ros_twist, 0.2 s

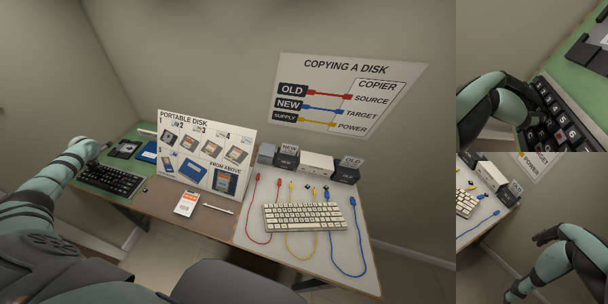R 299 -478 243, 0 0 -100, 100 0 0, 81, tips 13 -10 103, 18 89 104, 3 90 105. L 345 760 41, 0 0 -100, -1 -100 0, 11, tips 12 -25 105, 20 -49 106, 5 -49 105. Base. Head 19 43. Camera 105 27 630, 64 23 -73, 32 -95 -2

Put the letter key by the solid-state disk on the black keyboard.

right_twist: {linear: {x: 0.000, y: 0.000, z: 0.000}, angular: {x: 0.00, y: 0.00, z: 0.00}}
right_gripper: {position: 0.081}
right_thumb: {thumb_x: 0.000, thumb_y: 0.000, thumb_z: 0.000}
right_index: {index_x: 0.000, index_y: 0.000, index_z: 0.000}
right_middle: {middle_x: 0.000, middle_y: 0.000, middle_z: 0.000}
left_twist: {linear: {x: -0.001, y: 0.000, z: -0.016}, angular: {x: 0.00, y: 0.00, z: 0.00}}
left_gripper: {position: 0.000}
left_thumb: {thumb_x: 0.000, thumb_y: 0.000, thumb_z: 0.000}
left_index: {index_x: 0.000, index_y: 0.000, index_z: 0.000}
left_middle: {middle_x: 0.000, middle_y: 0.000, middle_z: 0.000}
cmd_vel: {linear: {x: 0.000, y: 0.000}, angular: {z: 0.00}}
head: {pan: 0.00, tilt: 0.00}
